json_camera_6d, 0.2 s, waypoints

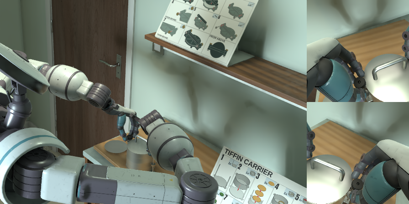R 4 207 1931, -25 78 58, 67 -30 68, 25, tips 21 36 153, 34 81 155, 9 81 155. L -110 151 2025, 12 95 29, -67 30 -68, 23, tips 22 -35 153, 35 -80 155, 9 -76 154. Base. Camera 2075, 7 -88 -47
{"right": {"position": [0.004, 0.207, 1.931], "rotation": [-0.702, -0.556, 0.445, 0.669, -0.299, 0.681], "gripper": 0.025, "thumb": [0.021, 0.036, 0.153], "index": [0.034, 0.081, 0.155], "middle": [0.009, 0.081, 0.155]}, "left": {"position": [-0.110, 0.151, 2.025], "rotation": [0.732, 0.110, -0.672, -0.670, 0.297, -0.681], "gripper": 0.023, "thumb": [0.022, -0.035, 0.153], "index": [0.035, -0.080, 0.155], "middle": [0.009, -0.076, 0.154]}, "base": [0.000, 0.000, 0.000]}

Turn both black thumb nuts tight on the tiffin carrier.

{"right": {"position": [0.005, 0.208, 1.932], "rotation": [-0.846, -0.476, 0.240, 0.447, -0.388, 0.806], "gripper": 0.025, "thumb": [0.021, 0.038, 0.153], "index": [0.033, 0.078, 0.155], "middle": [0.009, 0.082, 0.155]}, "left": {"position": [-0.109, 0.151, 2.024], "rotation": [0.879, 0.026, -0.476, -0.448, 0.383, -0.808], "gripper": 0.025, "thumb": [0.022, -0.038, 0.153], "index": [0.034, -0.079, 0.155], "middle": [0.009, -0.073, 0.154]}, "base": [0.000, 0.000, 0.000]}
